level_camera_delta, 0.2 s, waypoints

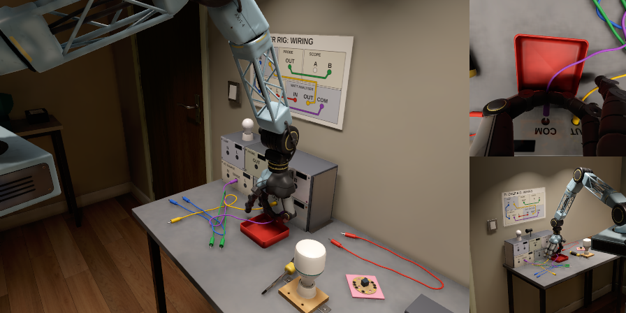R 125 578 878, 0 100 4, -62 -3 78, 0, tips 0 -12 158, 30 96 175, 0 8 161, -30 97 175. Base. Camera 620, 0 38 92, 100 1 0

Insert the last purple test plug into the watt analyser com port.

R504503503500500499500t500518487i500500500m500471478r500499500 B500500500
